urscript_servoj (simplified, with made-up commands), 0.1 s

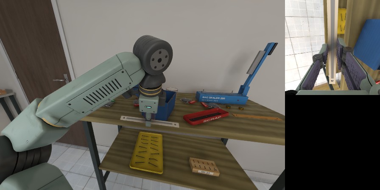R joints -73 113 38 116 62 111 -148, 563 40 1168, 36 4 -93, 93 -2 36, 18. Torso joints 616. Base. Camera 248 14 1387, 93 15 -35, 16 -99 0
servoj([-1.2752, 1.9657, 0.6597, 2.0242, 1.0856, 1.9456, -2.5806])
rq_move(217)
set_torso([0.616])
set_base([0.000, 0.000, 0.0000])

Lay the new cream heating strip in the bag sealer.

servoj([-1.2743, 1.9665, 0.6612, 2.0239, 1.0859, 1.9455, -2.5807])
rq_move(229)
set_base([-0.001, -0.038, 0.0034])
